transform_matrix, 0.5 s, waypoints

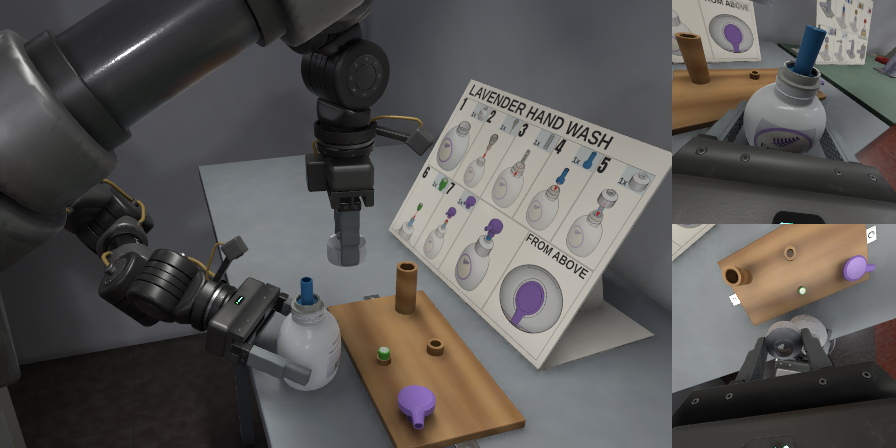R 499 -116 157, 1 0 -100, -43 -90 -1, 47. L 439 -135 38, 62 -74 -26, -77 -64 0, 91. Base. Camera 145 -658 500, 48 76 -44, 85 -53 -1
right matrix: 0.903 -0.429 0.009 0.499 -0.429 -0.903 0.002 -0.116 0.007 -0.006 -1.000 0.157; gripper: 0.047
left matrix: 0.165 -0.766 0.622 0.439 -0.195 -0.643 -0.741 -0.135 0.967 0.001 -0.255 0.038; gripper: 0.091
base: 0.000 0.000 0.000

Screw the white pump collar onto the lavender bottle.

right matrix: 0.980 -0.200 -0.006 0.435 -0.200 -0.980 -0.003 -0.131 -0.006 0.004 -1.000 0.167; gripper: 0.043
left matrix: 0.167 -0.766 0.621 0.439 -0.197 -0.643 -0.740 -0.135 0.966 0.001 -0.258 0.037; gripper: 0.082
